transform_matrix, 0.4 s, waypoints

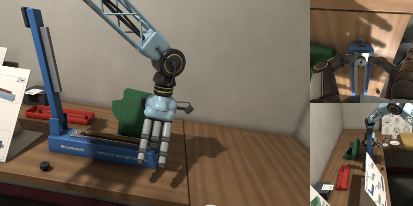R 748 -135 80, -1 1 -100, -95 -32 0, 34, tips 0 -30 158, 30 125 157, 0 28 160, -30 119 162. Camera 201 -344 437, 87 36 -34, 43 -90 12
matrix: 0.321 -0.947 -0.006 0.748 -0.947 -0.321 0.006 -0.135 -0.007 0.004 -1.000 0.080; gripper: 0.034; thumb: 0.000 -0.030 0.158; index: 0.030 0.125 0.157; middle: 0.000 0.028 0.160; ring: -0.030 0.119 0.162

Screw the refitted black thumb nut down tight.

matrix: 0.331 -0.939 0.099 0.764 -0.944 -0.328 0.039 -0.128 -0.005 -0.107 -0.994 0.083; ring: -0.030 0.124 0.157
